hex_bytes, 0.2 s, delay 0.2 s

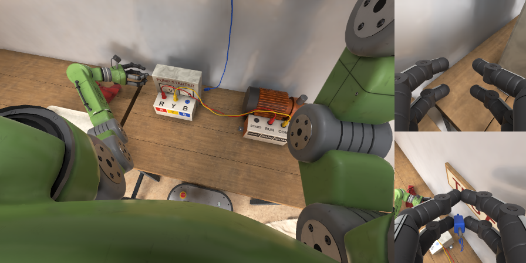R 118 -35 487, -55 56 62, 74 0 67, 0, tips 19 -5 146, 18 8 146, -18 11 146, -18 -15 146. L -263 587 586, 78 44 44, 49 0 -87, 26, tips 18 21 146, 18 -21 147, -18 -21 147, -18 21 147. Base. Camera 663, 0 90 43, 100 0 0

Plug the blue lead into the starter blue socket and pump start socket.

8287FB7DA800800800FF88008008008008008008008008008008008008277F97E6800800800CAE800800800800800800800800800800800800800800800
